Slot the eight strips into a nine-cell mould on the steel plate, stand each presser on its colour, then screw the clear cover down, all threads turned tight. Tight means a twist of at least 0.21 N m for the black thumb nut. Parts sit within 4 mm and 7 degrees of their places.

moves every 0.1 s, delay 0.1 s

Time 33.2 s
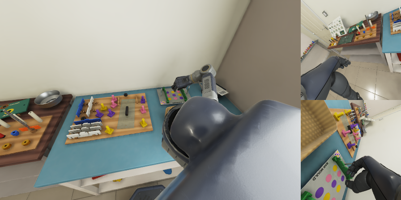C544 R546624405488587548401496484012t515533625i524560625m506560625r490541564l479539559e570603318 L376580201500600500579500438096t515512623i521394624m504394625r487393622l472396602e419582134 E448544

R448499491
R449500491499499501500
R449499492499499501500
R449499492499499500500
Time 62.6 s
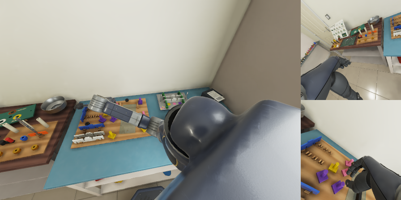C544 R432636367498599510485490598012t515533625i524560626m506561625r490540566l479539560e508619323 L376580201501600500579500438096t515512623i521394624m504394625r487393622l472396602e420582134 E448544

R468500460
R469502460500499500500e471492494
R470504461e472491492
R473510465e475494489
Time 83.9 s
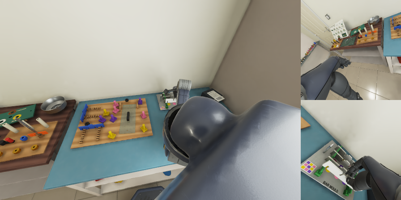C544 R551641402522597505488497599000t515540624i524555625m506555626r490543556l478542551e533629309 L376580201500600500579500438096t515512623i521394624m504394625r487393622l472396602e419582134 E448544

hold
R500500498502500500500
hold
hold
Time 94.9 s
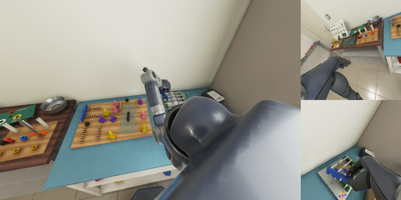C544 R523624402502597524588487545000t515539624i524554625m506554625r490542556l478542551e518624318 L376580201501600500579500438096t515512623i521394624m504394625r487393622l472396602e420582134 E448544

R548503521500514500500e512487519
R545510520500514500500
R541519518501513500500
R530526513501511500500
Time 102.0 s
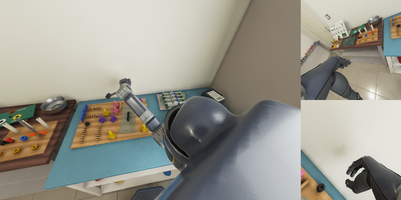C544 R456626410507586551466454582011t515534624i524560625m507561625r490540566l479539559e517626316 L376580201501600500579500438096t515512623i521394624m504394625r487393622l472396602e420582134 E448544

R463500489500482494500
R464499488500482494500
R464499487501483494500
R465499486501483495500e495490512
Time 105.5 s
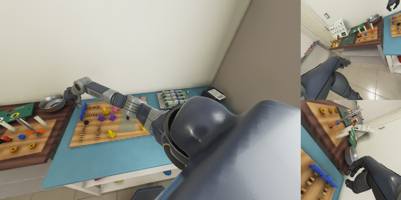C544 R378627380481586547402489482012t515534624i524560625m507561625r490540566l479539559e483592333 L376581201501600500579500438096t515512623i521394624m504394625r487393622l472396602e420583134 E448544

R501519499e498519499 L502518500e499519500
R502518499e498518499 L502518500e498518501
R502517500e499517500 L501517500e498518501
R502514501e499516501 L501514500e497515500
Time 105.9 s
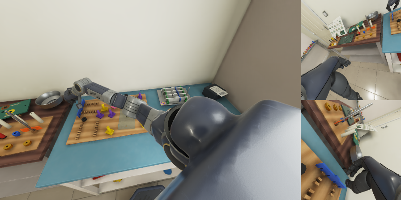C544 R377628380481587546402489482012t515534624i524560625m507561625r490540566l479539559e483592332 L376582201501600500579500438096t515512623i521394624m504394625r487393622l472396602e421584134 E448544

R501507500e498512501 L501507500e496508500
hold
hold
hold
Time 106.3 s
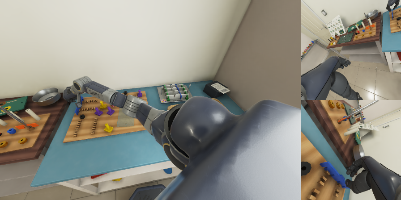C544 R378625380481587546402489482012t515534624i524560625m507561625r490540566l479539559e483591333 L376579201501600500578500438096t515512623i521394624m504394625r487393622l472396602e420582134 E448544

hold
R501507500500498499500
R500513500500496498500
R500513500
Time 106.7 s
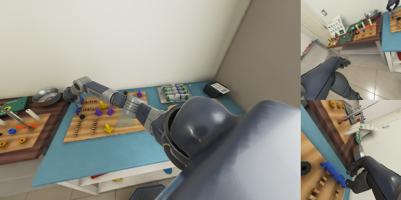C544 R377626380481587546402489481012t515534624i524560625m507561625r490540566l479539559e483591333 L376580201501600500579500438096t515512623i521394624m504394625r487393622l472396602e420582134 E448544

R501511500500498499500t500503500i500496500m500496500
R501511500m500495500
R501509500t500503500i500495500m500495500
R502505500t500503501i500495500m500494500
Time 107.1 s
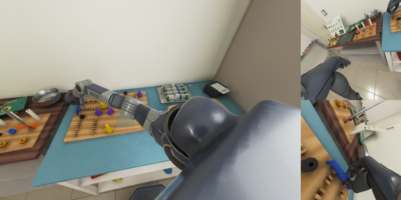C544 R377632380481587546403491477007t515536624i524557625m507558626r490540566l479539559e481591331 L376580201501600500579500438096t515512623i521394624m504394625r487393622l472396602e420582134 E448544

Ri500495500m500494500
Rt500501500i499499500m500499500
Rt501508497i499498499m499498498r500500499l500500499
Rt501515494i498495497m499495496r500500497l501500497
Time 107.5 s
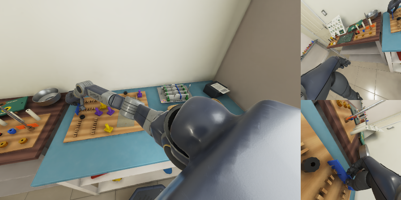C544 R377634380481587546403491477002t515536625i524554626m507553626r490540566l479539559e481592331 L376580201501600500579500438096t515512623i521394624m504394625r487393622l472396602e420582134 E448544

Rt502517493i498493496m499492495
R501498499t502515494i498492497r500500497l501501497 L502497500
R501491499t502516494i498491497m499491496r500500497e499491500 L502491500e499492500
R501482500l500500498e499482500 L501483500e499483501
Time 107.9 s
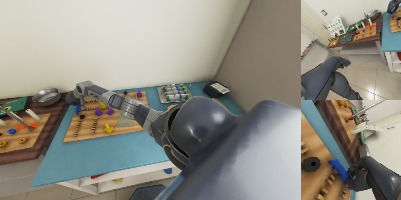C544 R377634380482587546403491477000t515539624i523554625m506554625r490540563l479540556e481592331 L376579201501600500579500438096t515512623i521394624m504394625r487393622l472396602e420582134 E448544

R502475500r500500497l500500498e499478500 L501477500e498478501
R502474499e499478500 L502475500e497476501
R502477500m500492496r500501497l500501498e499478500 L502477500e498478501
R501479500e499478500 L501479500e499479501
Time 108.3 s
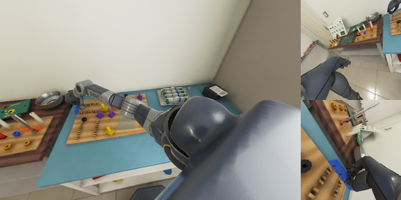C544 R377632380481587546403491477000t515539624i523554625m505553625r490540560l479540554e481590331 L376578201500600500579500438096t515512623i521394624m504394625r487393622l472396602e419580134 E448544

R501480500e499479499 L501480500e499480501
R501481500t501516494r500501498l500501498e498480499 L502481500e500481501
R502486499e498482498 L502486500e501485501
R502493499e498489498 Le502492501
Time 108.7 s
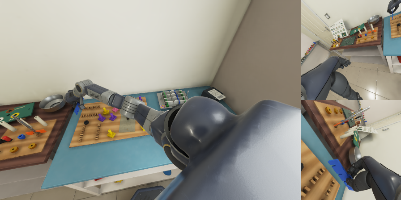C544 R377632380481587546403491477000t515538624i523554625m506553625r490541557l478541552e481591331 L376578201501600500579500438096t515512623i521394624m504394625r487393622l472396602e419581134 E448544

Rr499502499 L501498500
L501499500
hold
hold
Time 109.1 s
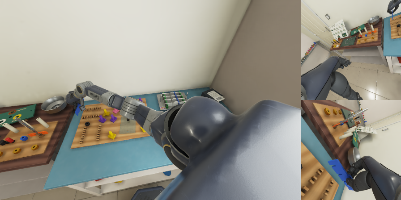C544 R377634380481587546403491477000t515538624i523554625m506553625r490543555l478542551e481592331 L376580201501600500579500438096t515512623i521394624m504394625r487393622l472396602e420582134 E448544

R506493501
R512489502
R523489504
R534490507
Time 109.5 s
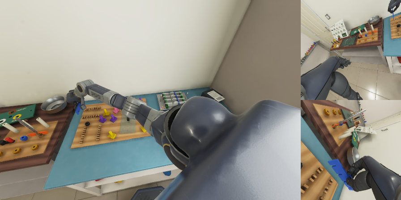C544 R379632380481587546403491477000t515538624i523554625m506553625r490543555l478542551e483593332 L376580201501600500579500438096t515512623i521394624m504394625r487393622l472396602e420582134 E448544

R545493510
R551496511499501500500
R554498512
R554499511500501500500e540517501
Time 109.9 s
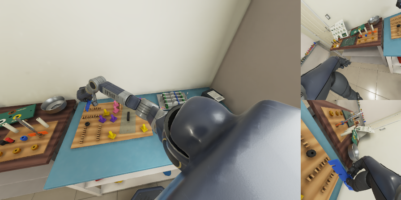C544 R397629384481587546403491478000t515538624i523554625m506553625r490543555l478542551e499601336 L376580201501600500579500438096t515512623i521394624m504394625r487393622l472396602e420582134 E448544

R553500511e539515499
R553500512
R554500512
R554499512
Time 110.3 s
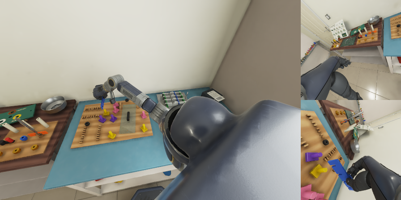C544 R420629389482587546403491479000t515538624i523554625m506553625r490543555l478542551e517609335 L376580201501600500579500438096t515512623i521394624m504394625r487393622l472396602e420582134 E448544

R554500512500501500500
R553500511
R553499511
R553499512
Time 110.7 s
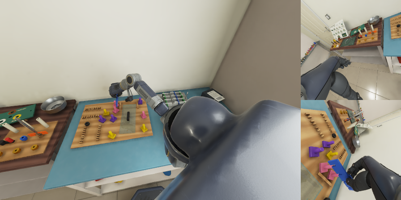C544 R441629393482587547403491479000t515538624i523554625m506553625r490543555l478542551e530614330 L376579201501600500579500438096t515512623i521394624m504394625r487393622l472396602e420582134 E448544

R553500512499501499500e524501493
R553500511
R553499511
R553499511
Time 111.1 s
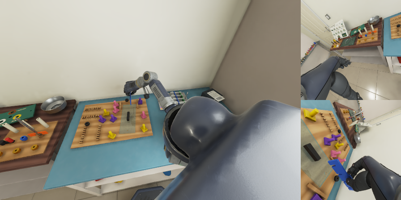C544 R467629399483587546402491480000t515538624i523554625m506553625r490543555l478542551e540616326 L376580201501600500579500438096t515512623i521394624m504394625r487393622l472396602e419582134 E448544

R553500511500501500500
R553500512
R553499512
R553499511e519491500
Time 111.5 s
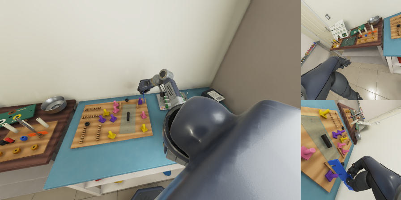C544 R490629404483587546402491481000t515538624i523554625m506553625r490543555l478542551e547616323 L376580201501600500579500438096t515512623i521394624m504394625r487393622l472396602e419582134 E448544

R553500511500501500500e519489501
R553499511
R553499511
R553501511
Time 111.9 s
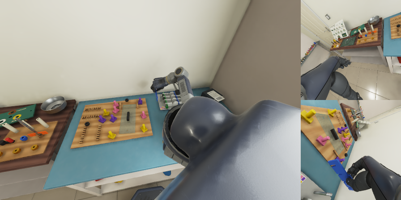C544 R511629409483587547402490482000t515538624i523554625m506553625r490543555l478542551e555611323 L376579201500600500579500438096t515512623i521394624m504394625r487393622l472396602e419582134 E448544

R552506511500501499500
R549511510
R539519507t500516494i499492497m500493497
R526524504
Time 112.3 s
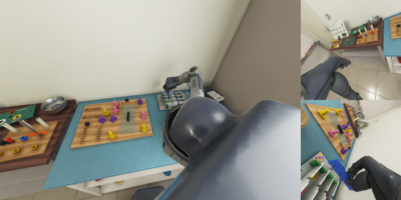C544 R537632414483587547402491482000t515538624i523554625m506553625r490543555l478542551e560604326 L376580201500600500579500438096t515512623i521394624m504394625r487393622l472396602e419582134 E448544

R513522502
R504516500
R500509499500501500500
hold
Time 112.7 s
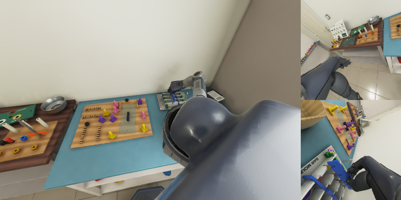C544 R544641416484587547402491482000t515539624i524553625m507554626r490543555l478542551e560603327 L376580201500600500579500438096t515512623i521394624m504394625r487393622l472396602e419582134 E448544

hold
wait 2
Ri498493497m499491495
hold
R499498499
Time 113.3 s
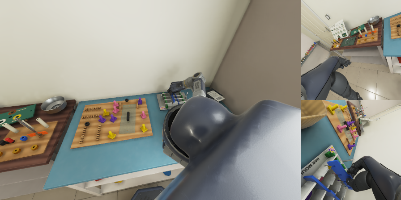C544 R544642416484587547402491483000t515539624i524553625m507554626r490543555l478542551e560604327 L376580201500600500579500438096t515512623i521394624m504394625r487393622l472396602e419582134 E448544

hold
hold
hold
R501503498
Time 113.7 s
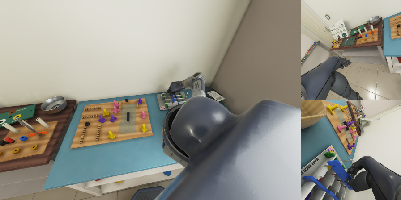C544 R543642416484587547402491483000t515538624i524553625m506553625r490543555l478542551e560604327 L376580201500600500579500438096t515512623i521394624m504394625r487393622l472396602e419582134 E448544

R501506498500501501500
R501506498
R500505499
R500507499
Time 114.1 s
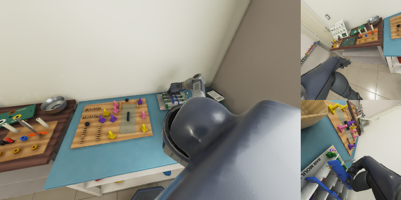C544 R543644415483587547402490484000t515538624i524553625m506553625r490543555l478542551e560605326 L376580201500600500579500438096t515512623i521394624m504394625r487393622l472396602e419582134 E448544

R500508499
R500508499
R500508499
R501507499
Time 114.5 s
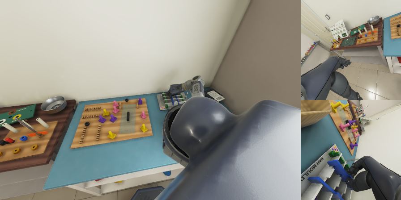C544 R543648415484587547402490484000t515538624i524553625m506553625r490543555l478542551e559605326 L376580201500600500579500438096t515512623i521394624m504394625r487393622l472396602e419582134 E448544

R501505499t502516494m499492496
R500502499
R500500499
hold
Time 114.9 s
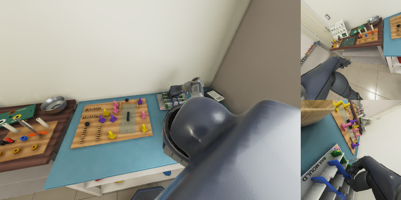C544 R543650415483587547402490484000t515538624i524553625m506553625r490543555l478542551e559606326 L376580201500600500579500438096t515512623i521394624m504394625r487393622l472396602e419582134 E448544

hold
R501503500
R501506500t501512496i499495498m500494497
R500506499t500504499i499498499m500498499
R500505499t500499500i500501500m500501500
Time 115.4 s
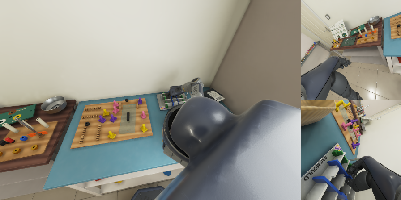C544 R543652415484587547402490484000t515538624i524553625m506554625r490543555l478542551e558605327 L376580201500600500579500438096t515512623i521394624m504394625r487393622l472396602e419582134 E448544

R500503499t500498500i500502500m500502500
Rt500497500i500503500m500503500
Rt500497500i500504500m500504500
R500498499i500504500
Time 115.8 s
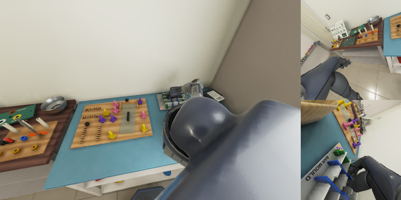C544 R543653415484587547402490484005t515536624i524555625m506556626r490543555l478542551e558606327 L376580201500600500579500438096t515512623i521394624m504394625r487393622l472396602e419582134 E448544

R500492499t500499500e505499497
R500483499500501500500i500502500m500502500r500499501l500500501e506500496
R493472497498505501500r500498504l500499504e504505492
R484466494496509501500t500496500i500504500m500505500l501497504
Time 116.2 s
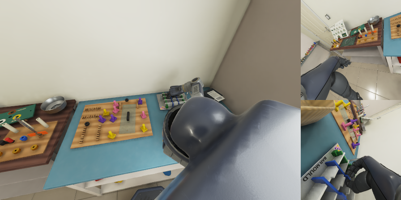C544 R543650415484587547402490485011t515534624i524559625m506559626r490543556l478542551e559605326 L376579201500600500579500438096t515512623i521394624m504394625r487393622l472396602e419582134 E448544

R470469491495512501500t500494500i500506500m500506499r500499506l500499504
R458477487495513502500l500500502
R451487485494513502500m500502500r500500502l501500502
R449494485494513502500r500500502l501500502
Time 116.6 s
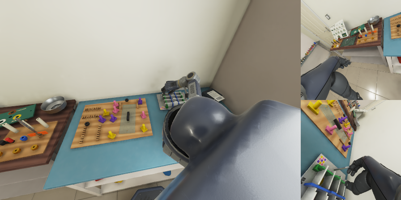C544 R531637412490590543401488502021t515529624i524565625m506565625r490541562l478540556e558612320 L376579201500600500579500438096t515512623i521394624m504394625r487393622l472396602e419582134 E448544

R448497485494514503500r500500502
R449498485495514503500r500500502l500500502
R449499485495513502500r500500502e485511493
R449499485494513502500
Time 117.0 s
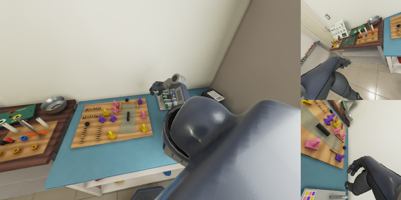C544 R508636405495593536404486524023t515528624i524566625m506566625r490541564l478540558e550621315 L376579201500600500579500438096t515512623i521394624m504394625r487393622l472396602e419582134 E448544

R449499485494514502500r500499501l501500501
R449500485494514502500
R449500485494513503500l501499501
R449499485494513503500
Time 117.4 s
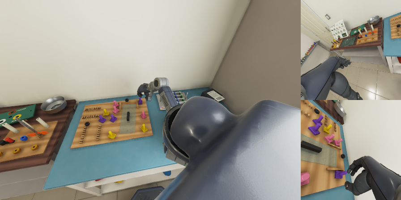C544 R485636399500596528411487544023t515528624i524566625m506566625r490540566l479540559e542624315 L376580201500600500579500438096t515512623i521394624m504394625r487393622l472396602e419582134 E448544

R450499485494514502500
R450499485494514502500
R450499485494514502500
R450499485495514502500e473490516
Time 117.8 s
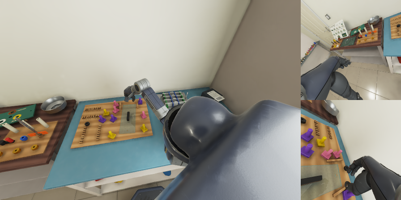C544 R463636392502598519422489562023t515528624i524566625m506566625r490540566l479539560e532623319 L376580201500600500579500438096t515512623i521394624m504394625r487393622l472396602e419582134 E448544

R450499485495513502500
R450499486494513503500
R450501486494514503500
R451504486494514502500
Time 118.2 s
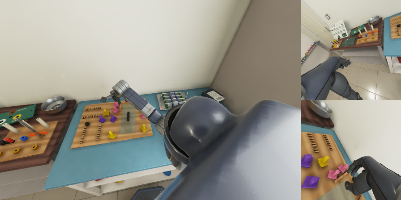C544 R440636385502599510437494577023t515528624i524566625m506566625r490540566l479539560e518619326 L376580201500600500579500438096t515512623i521394624m504394625r487393622l472396602e420582134 E448544

R456510487495513502500
R464515489496511502500
R478516493497507502500
R491514497
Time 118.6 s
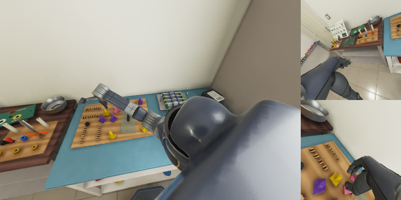C544 R422640380501600502452498588023t515528624i524566625m506566625r490540566l479539560e503613327 L376580201501600500579500438096t515512623i521394624m504394625r487393622l472396602e420582134 E448544

R499509499
R501503499500500500500
hold
hold
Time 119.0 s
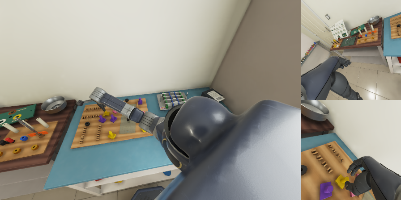C544 R418645378500600500456500590023t515528624i524566625m506566625r490540566l479539560e501613326 L376580201500600500579500438096t515512623i521394624m504394625r487393622l472396602e420582134 E448544

hold
hold
R502500501
hold
hold
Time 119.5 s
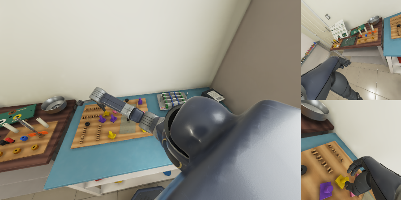C544 R418645379500600500456500590023t515528624i524566625m506566625r490540566l479539560e501613326 L376580201501600500579500438096t515512623i521394624m504394625r487393622l472396602e420582134 E448544

R502499500
hold
hold
R501504500
R502509500
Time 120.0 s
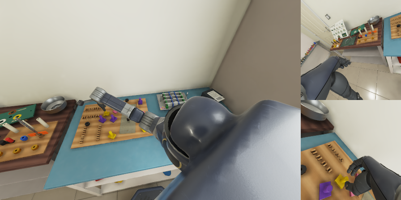C544 R418645379500600500456500590023t515528624i524566625m506566625r490540566l479539560e501613326 L376580201501600500579500438096t515512623i521394624m504394625r487393622l472396602e420582134 E448544

R502510500
R501508500t500504500i500497500m500496500
R501508500t500505500i500496500m500495500e502500501
R501507500m500495500
